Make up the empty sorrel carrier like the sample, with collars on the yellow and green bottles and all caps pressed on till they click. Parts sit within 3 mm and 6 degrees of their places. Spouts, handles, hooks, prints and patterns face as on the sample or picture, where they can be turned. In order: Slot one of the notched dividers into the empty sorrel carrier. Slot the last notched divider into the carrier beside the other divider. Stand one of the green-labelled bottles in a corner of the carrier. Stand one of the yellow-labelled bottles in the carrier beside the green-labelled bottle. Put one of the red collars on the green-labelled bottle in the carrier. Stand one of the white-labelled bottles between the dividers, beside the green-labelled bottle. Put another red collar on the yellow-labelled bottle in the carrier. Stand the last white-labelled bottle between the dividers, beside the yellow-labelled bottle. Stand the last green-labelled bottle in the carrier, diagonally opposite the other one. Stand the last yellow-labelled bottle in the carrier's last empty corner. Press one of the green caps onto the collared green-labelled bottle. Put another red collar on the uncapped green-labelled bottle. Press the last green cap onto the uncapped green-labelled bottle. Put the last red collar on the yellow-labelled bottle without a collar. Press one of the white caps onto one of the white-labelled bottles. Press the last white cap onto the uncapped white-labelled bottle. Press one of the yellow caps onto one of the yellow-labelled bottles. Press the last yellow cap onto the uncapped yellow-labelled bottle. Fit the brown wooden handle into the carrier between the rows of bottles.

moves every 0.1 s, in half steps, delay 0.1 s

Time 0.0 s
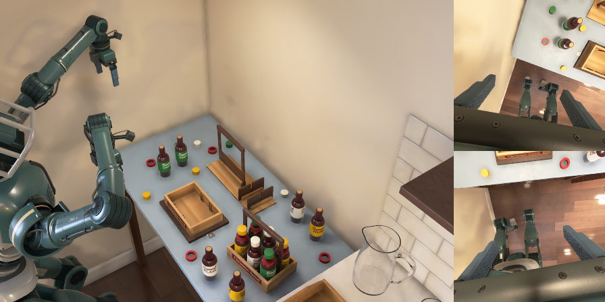C541 R405773531501600499565499424110e423730460 L386750643500600499565499424110e342722588

hold
B501499500
B505495499
B510490497
B515485495
B519481494
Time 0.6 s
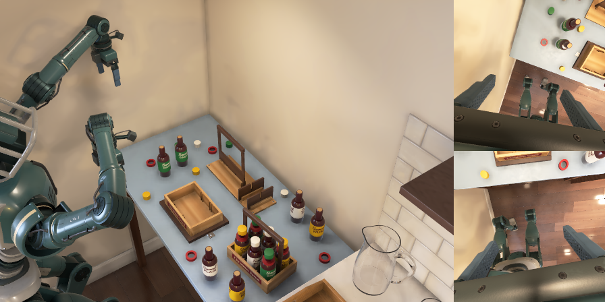C541 R409773530501600499565499424110e428730459 L390750642501600499564499423110e348722587

B524476493
B527473492
B530469491
B533467490
